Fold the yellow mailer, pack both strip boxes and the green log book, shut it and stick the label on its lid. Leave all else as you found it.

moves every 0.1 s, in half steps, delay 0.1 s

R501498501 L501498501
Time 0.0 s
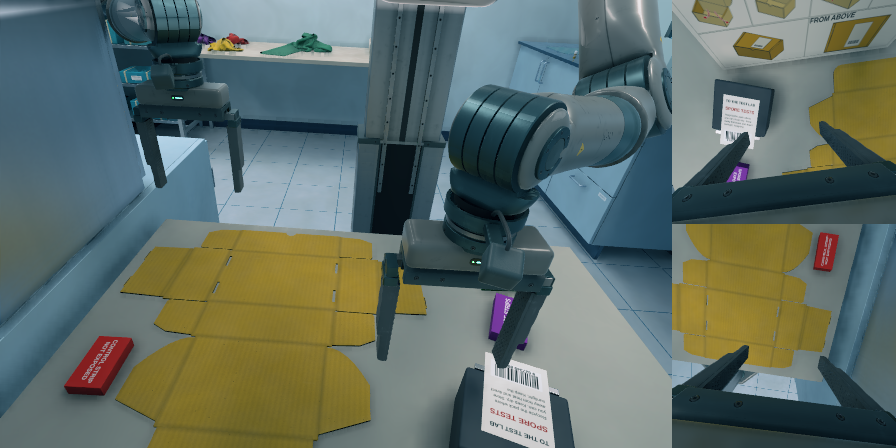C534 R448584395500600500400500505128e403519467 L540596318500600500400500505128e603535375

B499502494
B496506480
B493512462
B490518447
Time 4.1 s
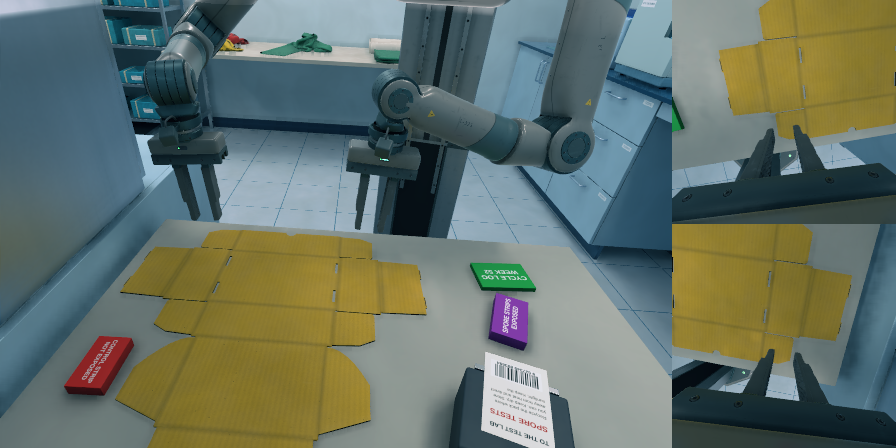C534 R442610411508600500400508505035e427533495 L527610407492600500400492506035e613565417

hold
R503496502
R505494503 L504498500
hold
L504498500
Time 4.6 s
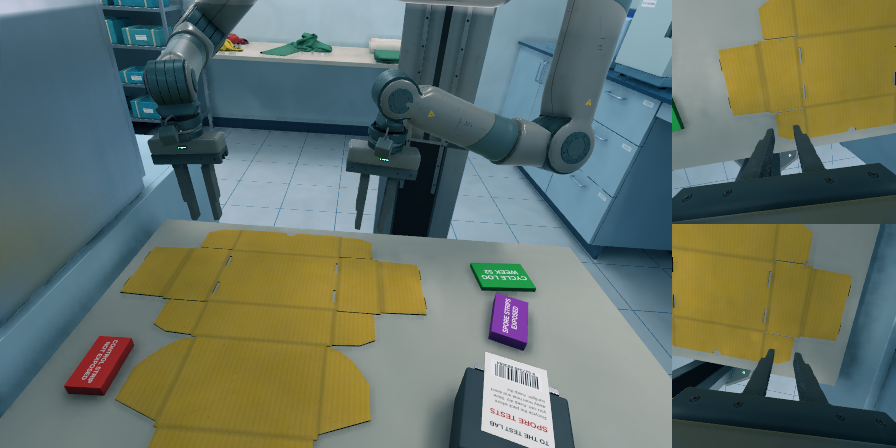C534 R443610411508600500400508505035e427533495 L527610407492600500400492506035e613565417

L503498502
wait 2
R501520503 L502520504
R501544506 L502544504
R500568507 L502568504
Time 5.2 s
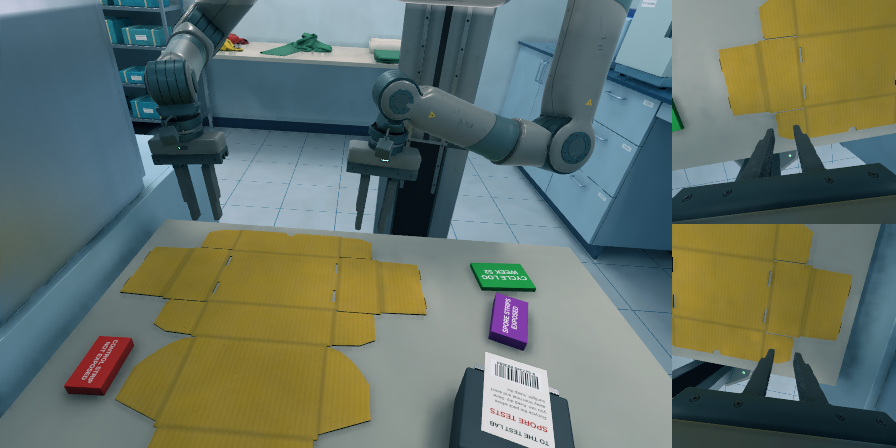C534 R443611412508600500400508505035e427533496 L527611407492600500400492506035e614565417

R500578507500502500500 L502576504
R500568504 L502566504
R502548504 L502550504
R502524501
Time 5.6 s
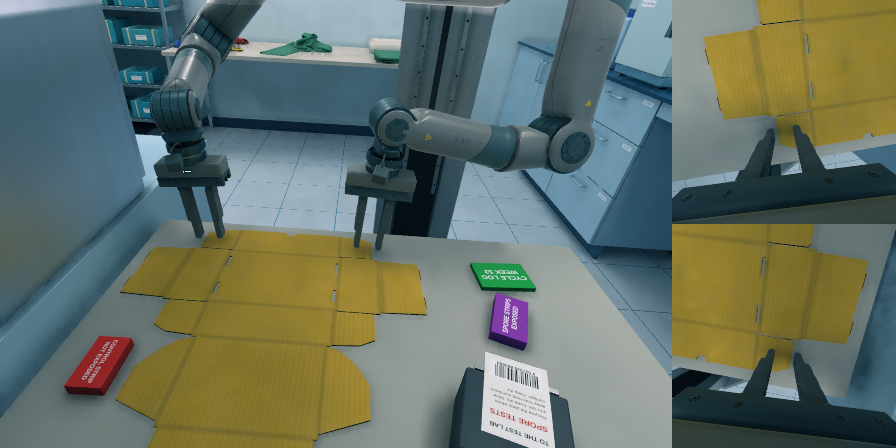C534 R442623413508600500401508506035e430537495 L527623408493600500400493506035e615565419

hold
R501504503
L502504501
hold
hold
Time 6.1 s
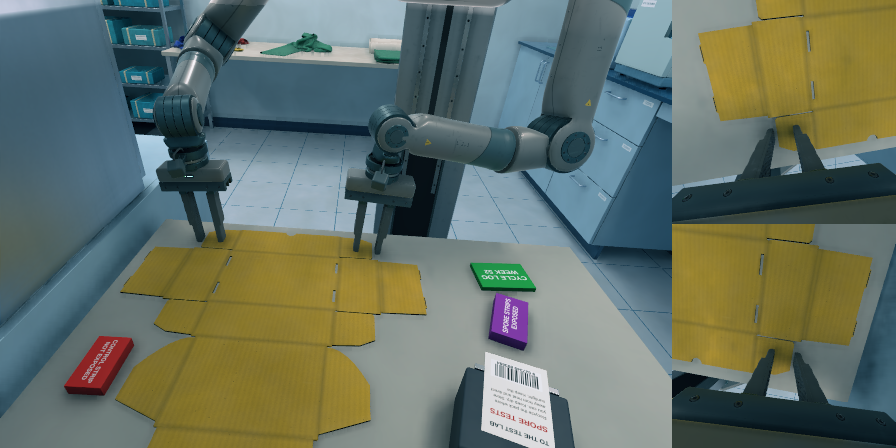C534 R443625413508600499400508506035e431538495 L527625408492600500400492506035e615565420

R509502501 L496502502
R514500500 L489500502
R521500501 L484500502e487498494
R523498501 L479498503
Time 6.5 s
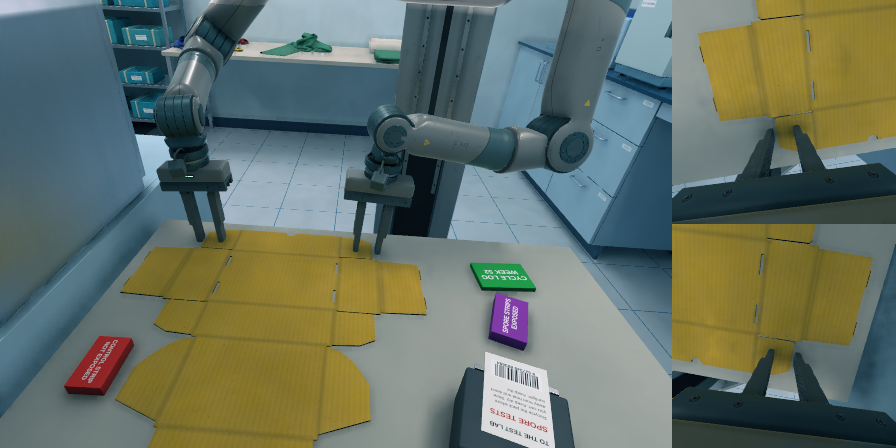C534 R443625412507600500400507506036e432538495 L527625408493600500400493506036e615565420

R521494501 L484492502
R519486500 L487486501
R519474500 L486474503
R522466500 L484464502
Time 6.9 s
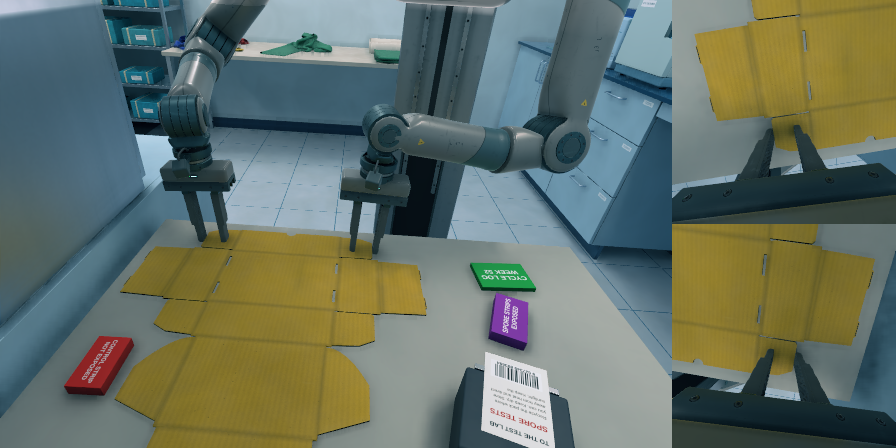C534 R444624413506600500400506506038e432538495 L525625408494600500400494506037e613565419

R526458500 L479454503
R533454500 L473450504
R542452498 L465448503501500506507
R549454498 L456448505502500508500
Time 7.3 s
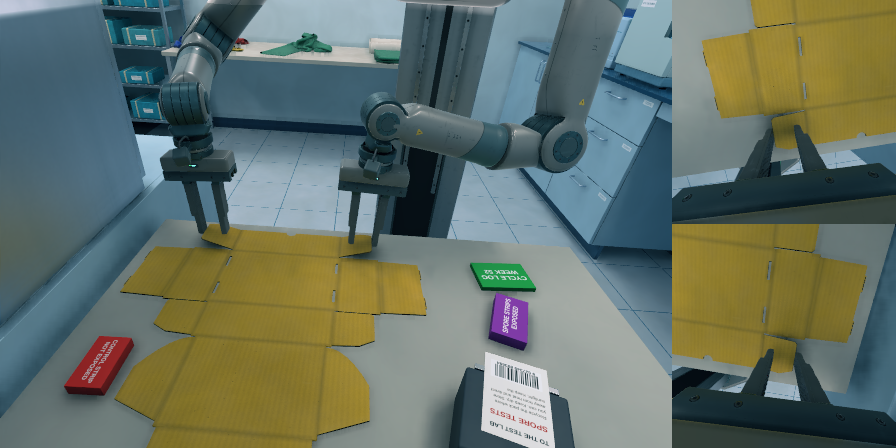C534 R445618412505600500400505506038e430537496 L524619408495600500400495506038e611565419

R559458498499498487500 L446454506501500513500
R566464497499498480500e509508501 L439462506500500522500
R572474496498498470500 L432470506502500530500
R574484496497500465500 L430482505502500537500e510504507
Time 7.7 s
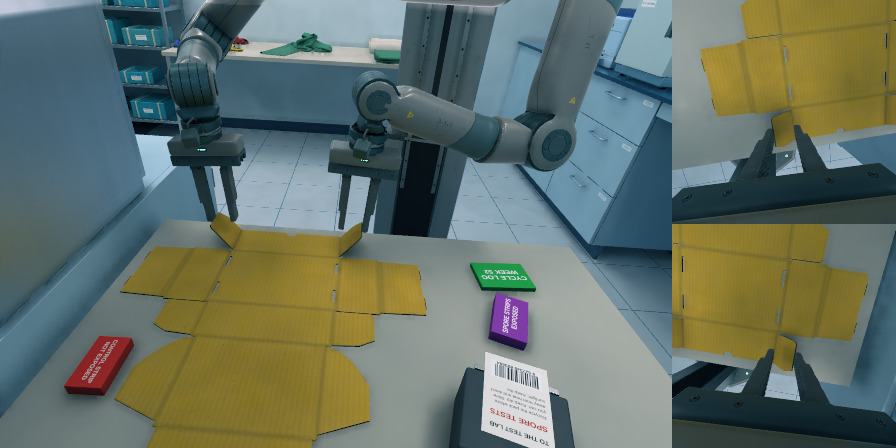C534 R452610412508600500401508506037e430536495 L517610408492600500401492506037e604564418

R576496497497500460500 L432496506503500540500e522508510
R574508496497500460500 L437510505502500537510
R569526497498500466500 L443526504501500532500
R559540498499500476500 L452544505500500522491
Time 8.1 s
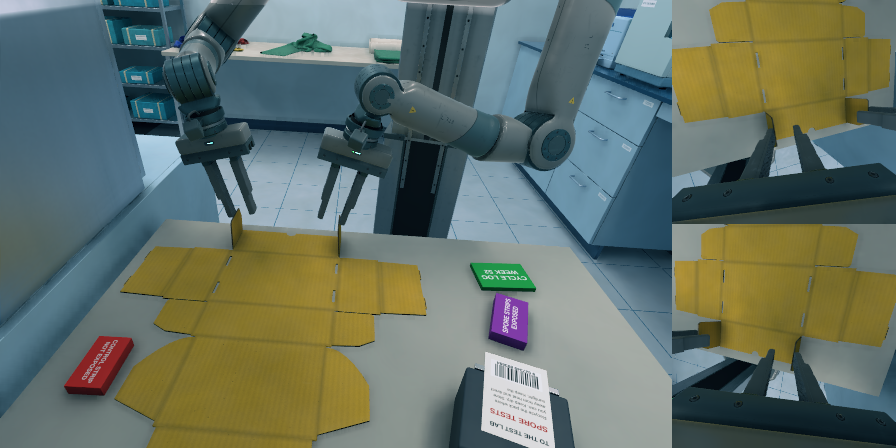C534 R463607411527596498404527506034e432538496 L506606409472596502404472506044e605564419

R543554499499500490500 L465558503499500509500
R536548500499500502500 L469550504500500500500
R528544501499500509500 L481542504500500493500
R521540501500500512500 L488538504499500490500
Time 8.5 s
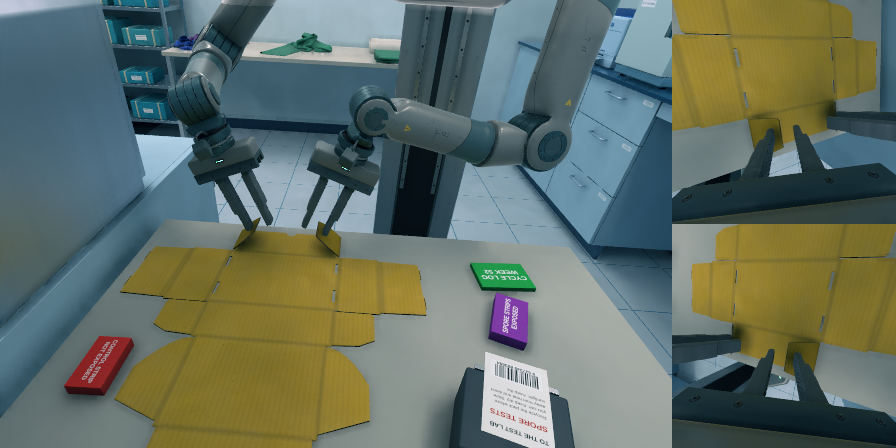C534 R471614411536593498407536506035e436542496 L498614409465594502407465506035e605565421

R513530501 L492528502
R507520500 L496520500
L498510499
L500504500
